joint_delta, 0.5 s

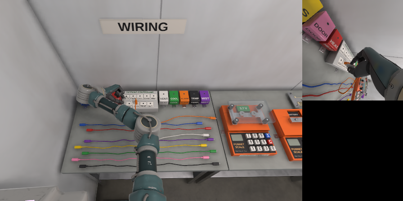R joints 71 4 -79 66 20 -110 49, 633 -41 117, -17 -64 -75, 97 -23 -3, 1, tips 18 36 124, 16 59 125, 7 45 63, -10 43 56, -22 42 51. Torso joints 687. Base. Camera 114 -176 910, 54 -2 -84, -2 -100 1

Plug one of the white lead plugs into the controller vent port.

R494429433317454544453499t501522492i503478491m500500500r500500500l500500500 B500500500
